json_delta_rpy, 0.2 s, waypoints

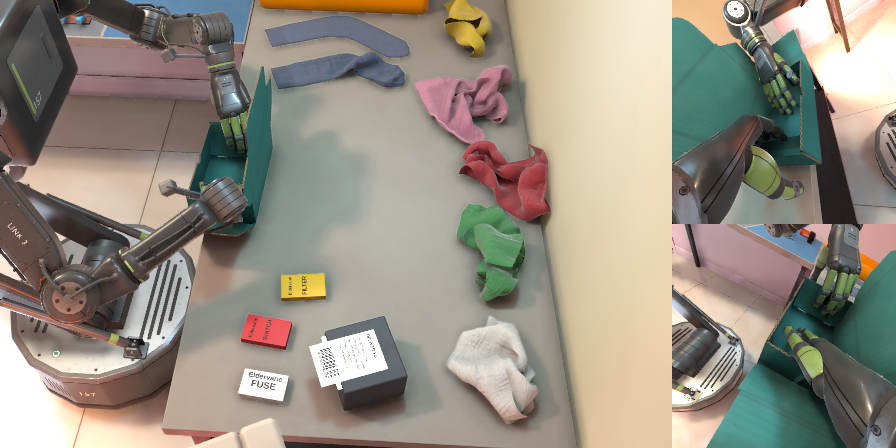R 401 -117 763, -25 -7 -96, 3 100 -8, 29, tips 55 104 74, 27 143 96, 5 153 102, -17 145 97, -39 123 85. L 404 104 804, 2 -4 -100, -38 92 -4, 74, tips 15 -4 125, 21 -84 126, 4 -102 126, -13 -107 121, -28 -100 105. Base. Camera 698 -933 1853, -3 61 -79, 100 6 0

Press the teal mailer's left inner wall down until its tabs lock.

{"right": {"position": {"x": -4.7, "y": -4.2, "z": -9.8}, "rotation": {"roll": -2.4, "pitch": 2.3, "yaw": 0.3}, "grip": 0.28, "thumb": {"thumb_x": -0.1, "thumb_y": 0.1, "thumb_z": 0.0}, "index": {"index_x": 0.1, "index_y": 0.0, "index_z": 0.0}, "middle": {"middle_x": 0.2, "middle_y": -5.5, "middle_z": 5.7}, "ring": {"ring_x": 0.8, "ring_y": -5.8, "ring_z": 6.1}, "little": {"little_x": -0.3, "little_y": -0.5, "little_z": 0.4}}, "left": {"position": {"x": 5.1, "y": 1.5, "z": -0.8}, "rotation": {"roll": -0.1, "pitch": 0.5, "yaw": -7.0}, "grip": 0.70, "thumb": {"thumb_x": 0.0, "thumb_y": -10.0, "thumb_z": 0.0}, "index": {"index_x": -0.1, "index_y": -3.0, "index_z": -0.3}, "middle": {"middle_x": 0.0, "middle_y": -0.3, "middle_z": 0.0}, "ring": {"ring_x": 0.0, "ring_y": 0.2, "ring_z": 0.1}, "little": {"little_x": 0.0, "little_y": -0.2, "little_z": -0.1}}, "base": {"forward": 0.0, "left": 0.1, "turn_left": 0.0}}
